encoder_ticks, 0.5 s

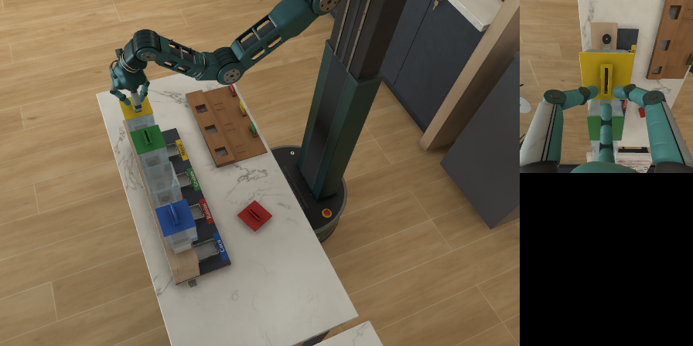R joints -1 51 80 -19 -94 -158, 650 -25 342, 0 -1 -100, -87 49 0, 26, tips 0 -23 151, 18 10 150, -18 10 150. Torso joints 724. Base. Camera 718 933 1347, -27 -49 -83, -92 40 6
2034,2624,2958,1828,975,254,26,0,-23,151,18,10,150,-18,10,150,724,0,0,2048

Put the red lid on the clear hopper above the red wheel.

1972,2575,3125,1840,869,198,44,0,-30,153,26,15,152,-26,15,153,724,0,0,2048
